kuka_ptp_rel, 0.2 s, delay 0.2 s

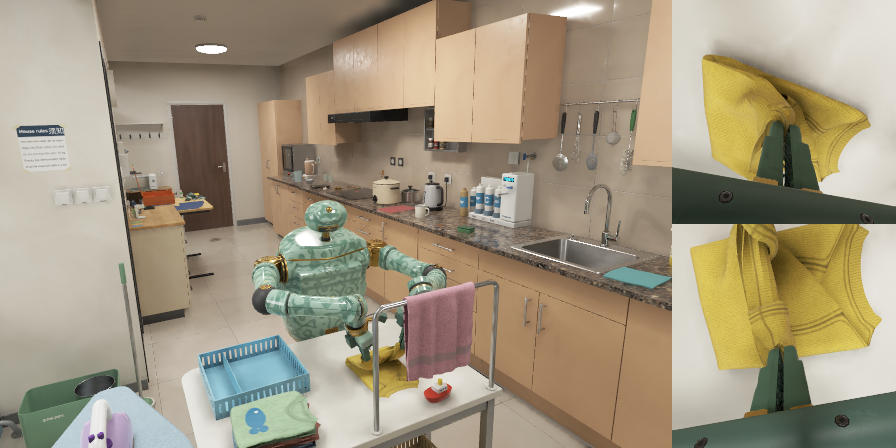R joints 107 22 -91 74 -100 100 -72, 578 -62 93, -18 30 -94, 98 5 -17, 3. L joints 97 22 -72 76 136 -121 8, 575 79 97, -16 -22 -96, 99 1 -17, 4. Torso joints 196. Base. Camera 1690 -656 824, -89 40 -22, 42 91 -3

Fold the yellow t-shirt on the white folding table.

R: PTP_REL {A1 -0.78, A2 -3.28, A3 -1.21, A4 -7.58, A5 0.57, A6 1.51, A7 -4.92}
R: GRIP(5.6)
L: PTP_REL {A1 -0.67, A2 -2.82, A3 0.57, A4 -7.20, A5 -0.73, A6 -0.58, A7 -4.03}
L: GRIP(5.6)
